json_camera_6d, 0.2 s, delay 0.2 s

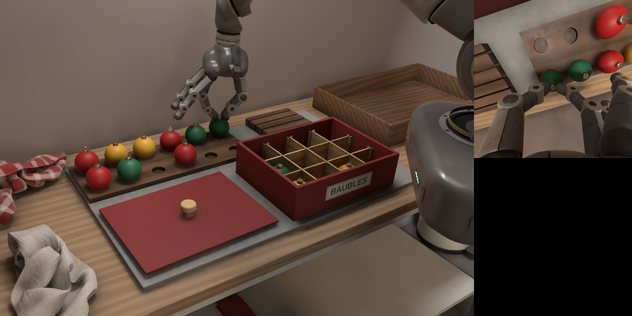R -44 -119 1288, -12 87 47, -97 1 -26, 8, tips 0 -17 176, 30 110 168, 0 14 178, -30 110 168. Base. Camera 628, 3 -87 -49
{"arm": {"position": [-0.044, -0.119, 1.288], "rotation": [0.232, 0.485, -0.843, -0.965, 0.009, -0.261], "gripper": 0.008, "thumb": [0.000, -0.017, 0.176], "index": [0.030, 0.110, 0.168], "middle": [0.000, 0.014, 0.178], "ring": [-0.030, 0.110, 0.168]}, "base": [0.000, 0.000, 0.000]}

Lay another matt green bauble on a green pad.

{"arm": {"position": [-0.028, -0.146, 1.266], "rotation": [0.232, 0.485, -0.843, -0.965, 0.009, -0.261], "gripper": 0.000, "thumb": [0.000, -0.013, 0.175], "index": [0.030, 0.110, 0.168], "middle": [0.000, 0.009, 0.176], "ring": [-0.030, 0.110, 0.168]}, "base": [0.000, 0.000, 0.000]}
